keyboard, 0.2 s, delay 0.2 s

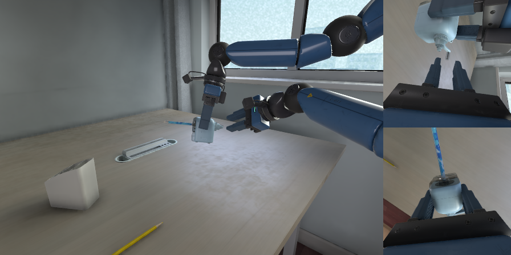R 37 193 659, -24 95 -18, 4 20 98, 56. L 129 193 672, -63 46 62, 11 -74 66, 28. Camera 355, 0 29 96, 100 1 0

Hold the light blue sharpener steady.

R> a1 x10 L> a1
